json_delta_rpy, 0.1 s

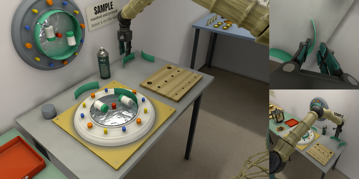R 777 -774 59, 4 -1 -100, 92 -39 4, 30. Base. Camera 577 495 691, 9 -80 -59, -100 -9 -3

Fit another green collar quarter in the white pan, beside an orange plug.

{"arm": {"position": {"x": 0.0, "y": -0.2, "z": -0.4}}}
